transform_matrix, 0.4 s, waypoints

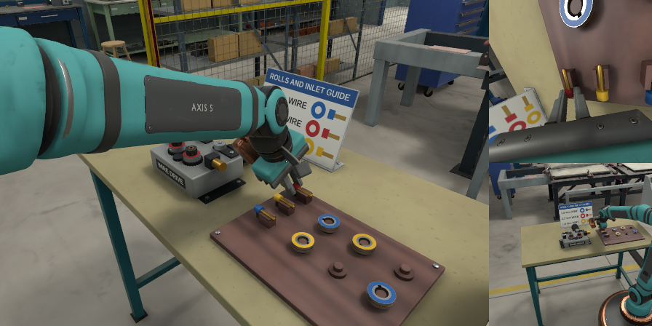R 577 211 29, 46 8 -88, -87 -14 -47, 14. Camera 174 -250 443, 45 74 -51, 85 -53 -2
matrix: 0.161 -0.873 0.461 0.577 -0.987 -0.141 0.077 0.211 -0.003 -0.467 -0.884 0.029; gripper: 0.014

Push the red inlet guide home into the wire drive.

matrix: 0.161 -0.873 0.460 0.576 -0.987 -0.140 0.078 0.215 -0.003 -0.467 -0.884 0.051; gripper: 0.000
